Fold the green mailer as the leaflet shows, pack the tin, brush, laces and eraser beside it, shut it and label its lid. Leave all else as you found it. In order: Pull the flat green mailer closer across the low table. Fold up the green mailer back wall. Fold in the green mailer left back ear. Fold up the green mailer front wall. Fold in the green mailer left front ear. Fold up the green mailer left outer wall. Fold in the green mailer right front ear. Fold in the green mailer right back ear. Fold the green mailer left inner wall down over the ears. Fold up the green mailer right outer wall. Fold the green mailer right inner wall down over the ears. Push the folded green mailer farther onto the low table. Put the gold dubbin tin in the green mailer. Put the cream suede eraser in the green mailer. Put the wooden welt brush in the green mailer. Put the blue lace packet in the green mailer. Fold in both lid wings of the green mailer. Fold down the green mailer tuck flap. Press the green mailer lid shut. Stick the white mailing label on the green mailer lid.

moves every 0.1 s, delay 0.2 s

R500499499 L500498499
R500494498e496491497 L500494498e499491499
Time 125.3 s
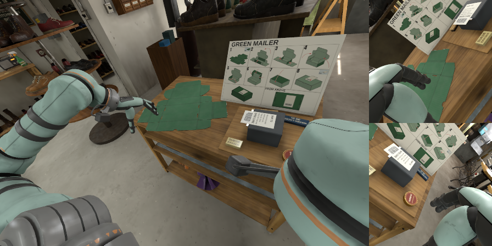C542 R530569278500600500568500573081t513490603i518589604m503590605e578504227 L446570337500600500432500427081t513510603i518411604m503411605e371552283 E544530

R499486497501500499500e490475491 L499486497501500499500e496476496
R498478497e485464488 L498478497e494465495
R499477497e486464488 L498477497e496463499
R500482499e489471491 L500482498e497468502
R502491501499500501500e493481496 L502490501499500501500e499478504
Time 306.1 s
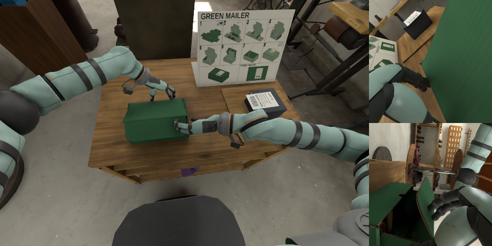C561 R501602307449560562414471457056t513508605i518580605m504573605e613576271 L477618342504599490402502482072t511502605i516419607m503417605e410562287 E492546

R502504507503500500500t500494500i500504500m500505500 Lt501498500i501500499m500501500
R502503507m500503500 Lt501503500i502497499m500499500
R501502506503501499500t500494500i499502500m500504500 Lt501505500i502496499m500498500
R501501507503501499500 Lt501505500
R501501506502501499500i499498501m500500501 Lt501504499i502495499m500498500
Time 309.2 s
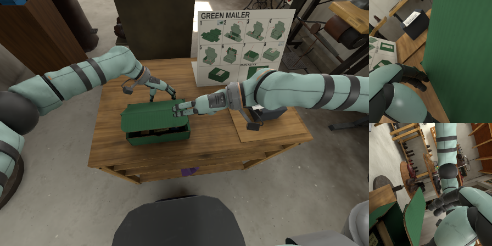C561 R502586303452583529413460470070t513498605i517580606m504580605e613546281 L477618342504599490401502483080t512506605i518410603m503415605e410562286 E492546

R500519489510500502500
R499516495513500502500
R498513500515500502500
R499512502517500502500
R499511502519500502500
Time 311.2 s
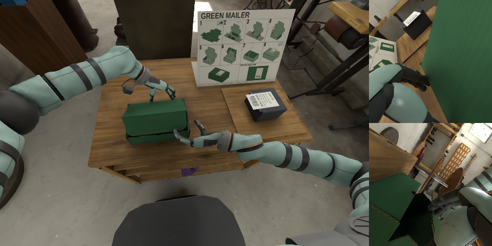C561 R502607305444523580417489445071t513498605i518581606m504582605e613587259 L477618342504599490402502483078t512506605i517416605m503415605e410562287 E492546

R499503504499501500500i500500499
R498508509498502499500 Li502500500
R498508509493502498500m501495500
R499505507487501498500
R499502506484500498500m500495501 Li502500501
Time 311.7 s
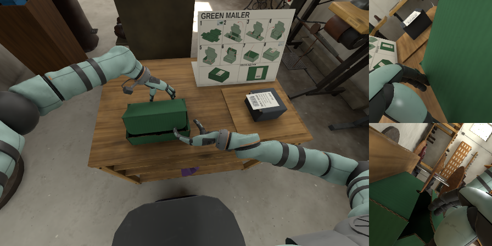C561 R501610308445529579416486447071t513498605i518580605m504581605e612588261 L477618342504599490402502483078t512506605i518416605m503415605e410562287 E492546

R499500505484500497500
R500500503489501498500
R500499501495501499500m500495500
hold
hold
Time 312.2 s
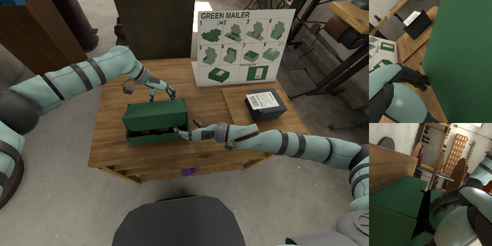C561 R501612310446544572416478450070t513498605i518581605m504581606e612581269 L477618342504599490402502483078t512506605i518415605m503415605e410562287 E492546

L501495498501498508500
L503492497501496515500t501501500i502499500m500499500
L504490496500495518500
L504490496500495518500t501502500
L504491496500494517500i501499500
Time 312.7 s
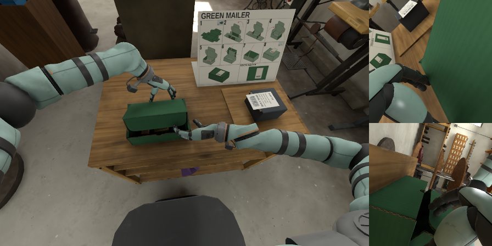C561 R501612310446545572416478450070t513498605i518581605m504579605e612581269 L477616341487599490404485477079t512506604i518415605m503415605e413555289 E492546

Rm499497500 L503491496500492516500
L502493496499489512500
L500495495498485508500
Rm500498500 L499496494497483505500
L498496494497483504500e507488502
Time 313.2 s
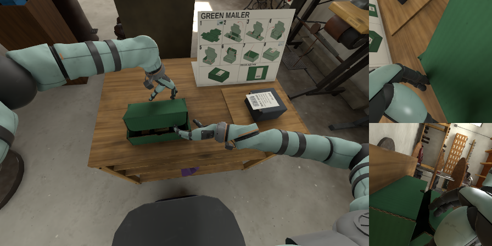C561 R501612310446545572416478451070t513498605i518581605m503579605e612581269 L478613340465592483417461460081t513508604i518413605m503414605e420545292 E492546

Rm500499500 L498497494497483505500
R499499499 L499498494498484504500i500503501
R499503498 L499502495502490503500
R499506496 L498506496506496502500i500504501
R500506495m500499501 L498506496508499501500
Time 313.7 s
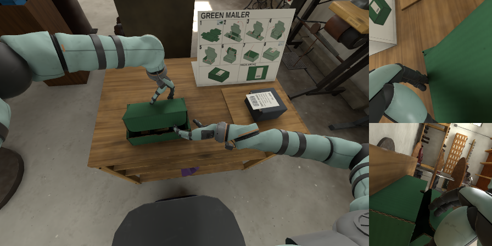C561 R501612309446545572416478451070t513498605i518581605m503580605e611581268 L477612337465589471435454440081t513508604i518412605m503414605e422539293 E492546

R500503496m500499501 L499505496508501501500t501498501
R499501497 L498505496508501501500
L498505496508501500500t502496501
Rm499499500 L498505496508501500500t502495502i500504501m500501500
L498505496508501500500t502489503i500507501m500503500
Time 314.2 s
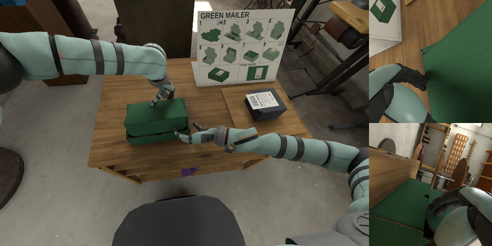C561 R501615308446545572416478451070t513498605i518581605m504580606e611583267 L477614337463591483436461433081t511511603i517415605m503414605e421536292 E492546

L498505496506501500500t502488503i500508501m500504500
L497504497t502491503i501504501m500502500
Lt502493503m500501500
Lt503495502i501502500
R498496500 Lt503496502i501502500m500499500
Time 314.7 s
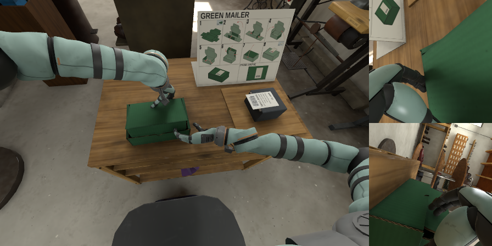C561 R501615308446545572416478451070t513498605i518581605m504581606e611583267 L477614336461592490437465431080t510510603i516417606m503418605e420535292 E492546

R499488499 Lt503496501i501501500
R499479498 Lt502496501
R499471497 Lt502497501m500499500
R499468499m500501500 Li501500500
R497476508
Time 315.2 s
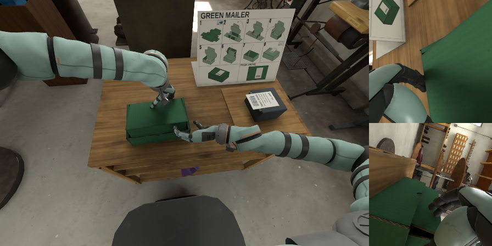C561 R501607307447545572416478451070t513498605i518581605m503579606e613579268 L477615336461592490437465431081t511511603i516417605m503417605e420535292 E492546

R496488519
R495497524 Lt502497501
R495503522
R497510511
R499515501 L498502498502500499500
